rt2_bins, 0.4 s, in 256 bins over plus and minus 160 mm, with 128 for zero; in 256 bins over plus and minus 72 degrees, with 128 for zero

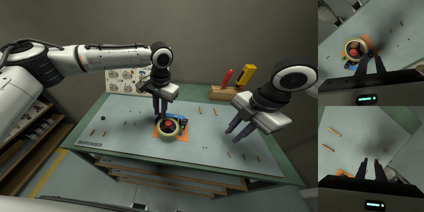R 394 -246 93, 0 0 -100, -91 -42 0, 27. L 468 47 92, 0 0 -100, 45 89 0, 25. Base. Head 8 45. Camera 150 11 466, 70 9 -71, 13 -99 0

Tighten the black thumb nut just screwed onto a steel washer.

0 128 128 128 128 128 128 202 128 128 128 128 128 211 206 128 128 128 128 128
